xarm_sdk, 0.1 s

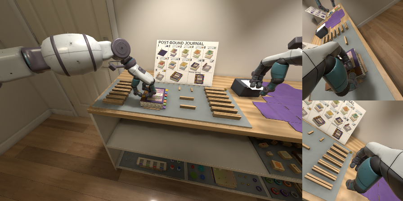R 742 -351 173, 0 0 -100, 100 0 0, 40, tips 22 28 153, 30 88 154, 6 88 154. L 745 144 60, 1 5 -100, -6 100 5, 4, tips 25 -40 133, 27 -73 135, 9 -56 79. Base. Camera 266 16 412, 78 15 -61, 18 -98 0
right.set_servo_cartesian([741.6, -351.4, 172.7, 179.9, -0.2, 89.8])
right.set_gripper_position(285)
right.move_thumb(21.7, 27.6, 152.6)
right.move_index(30.1, 88.1, 154.2)
right.move_middle(6.3, 87.6, 154.3)
left.set_servo_cartesian([745.4, 144.4, 59.9, 177.1, 0.9, -176.6])
left.set_gripper_position(26)
left.move_thumb(25.5, -40.5, 133.1)
left.move_index(26.7, -73.4, 135.4)
left.move_middle(9.0, -55.7, 78.9)
base.move(0.0, 0.0, 0.0)

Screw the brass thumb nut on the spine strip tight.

right.set_servo_cartesian([741.5, -351.5, 172.6, 180.0, -0.2, 89.8])
right.move_thumb(21.8, 27.7, 152.6)
right.move_index(30.1, 88.0, 154.2)
right.move_middle(6.3, 87.7, 154.3)
left.set_servo_cartesian([744.5, 144.0, 60.9, 177.1, 0.5, -176.5])
left.set_gripper_position(2)
left.move_thumb(26.0, -43.4, 131.7)
left.move_index(27.2, -69.8, 133.8)
left.move_middle(9.0, -55.8, 79.0)
base.move(0.1, -0.1, 0.0)
